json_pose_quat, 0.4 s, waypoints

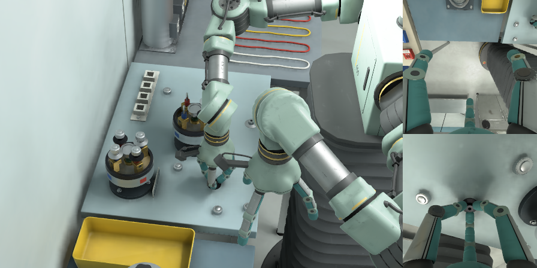R 428 69 18, 0 0 -100, -17 -99 0, 13, tips 0 -15 146, 13 7 147, -12 7 147. L 329 412 329, 0 0 -100, 45 -89 0, 142, tips 0 82 147, 71 -41 147, -71 -41 147. Base. Camera 429 1178 1266, 2 -71 -70, -100 -5 2
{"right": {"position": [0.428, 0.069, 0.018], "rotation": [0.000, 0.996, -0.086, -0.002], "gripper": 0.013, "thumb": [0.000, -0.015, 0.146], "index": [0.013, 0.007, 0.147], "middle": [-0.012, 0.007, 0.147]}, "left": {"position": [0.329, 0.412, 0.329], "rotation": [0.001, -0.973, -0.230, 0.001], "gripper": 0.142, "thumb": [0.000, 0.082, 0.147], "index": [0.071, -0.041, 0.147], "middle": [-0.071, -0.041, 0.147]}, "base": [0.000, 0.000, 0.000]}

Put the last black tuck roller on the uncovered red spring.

{"right": {"position": [0.428, 0.069, 0.023], "gripper": 0.000, "thumb": [0.000, -0.008, 0.142], "index": [0.002, 0.001, 0.140], "middle": [0.000, 0.001, 0.140]}, "left": {"rotation": [0.002, -0.973, -0.230, 0.001]}}
